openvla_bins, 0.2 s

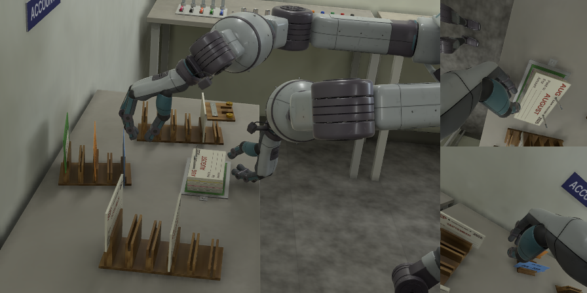R -184 -34 1632, -24 88 41, -97 -24 -6, 15, tips 21 40 153, 34 76 155, 10 76 154. L 45 44 1918, -67 8 74, -34 -92 -21, 24, tips 22 -37 153, 30 -83 155, 6 -79 154. Base. Camera 907, 8 -90 -42

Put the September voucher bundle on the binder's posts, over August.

119 147 97 129 127 130 32 128 128 128 128 128 128 128 128 128 130 121 125 131 122 142 48 128 128 128 128 128 128 128 128 128 128 128 128
